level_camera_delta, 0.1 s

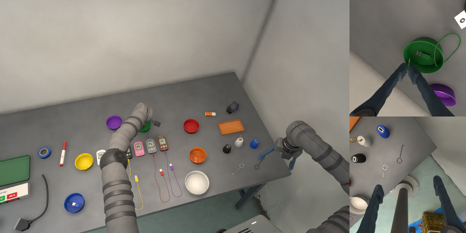R 502 1035 470, 0 100 0, 94 0 -33, 124. L -141 1175 793, -12 86 50, -63 32 -70, 4. Camera 1227, 3 83 56, 100 -4 0

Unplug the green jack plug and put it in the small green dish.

R500500500 L507519470483534524496
